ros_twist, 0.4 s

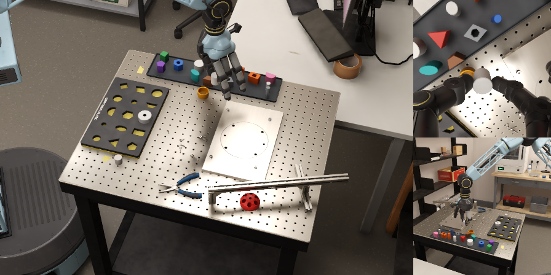R 761 -226 980, 2 -4 -100, 33 -94 5, 23, tips 0 -24 175, 30 97 176, 0 23 177, -30 98 175. Base. Camera 283 -1594 2383, 20 61 -76, 95 -30 1

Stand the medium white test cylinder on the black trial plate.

twist: {linear: {x: -0.220, y: 0.050, z: 0.001}, angular: {x: 0.00, y: 0.00, z: 0.08}}
gripper: {position: 0.008}
thumb: {thumb_x: 0.000, thumb_y: 0.000, thumb_z: 0.000}
index: {index_x: 0.000, index_y: -0.006, index_z: 0.000}
middle: {middle_x: 0.000, middle_y: 0.000, middle_z: 0.000}
ring: {ring_x: 0.000, ring_y: -0.007, ring_z: 0.003}
cmd_vel: {linear: {x: 0.000, y: 0.000}, angular: {z: 0.000}}
